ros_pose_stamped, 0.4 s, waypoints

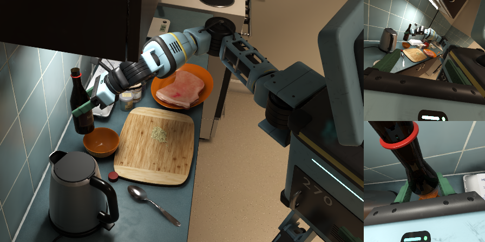R 436 -663 168, 65 -40 -65, -60 -79 -10, 57. L 383 86 376, -15 -99 -7, -95 13 27, 110. Camera 848 180 992, -52 -52 -68, -78 62 12
right_pose: {position: {x: 0.4363, y: -0.6632, z: 0.1679}, orientation: {x: 0.854, y: -0.308, z: 0.410, w: 0.088}}
right_gripper: {position: 0.0573}
left_pose: {position: {x: 0.3828, y: 0.0855, z: 0.3765}, orientation: {x: 0.549, y: -0.484, z: 0.369, w: 0.574}}
left_gripper: {position: 0.1100}

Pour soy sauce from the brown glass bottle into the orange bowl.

right_pose: {position: {x: 0.4056, y: -0.6344, z: 0.1746}, orientation: {x: 0.895, y: -0.257, z: 0.365, w: -0.028}}
right_gripper: {position: 0.0476}
left_pose: {position: {x: 0.3826, y: 0.0860, z: 0.3765}, orientation: {x: 0.549, y: -0.484, z: 0.369, w: 0.574}}
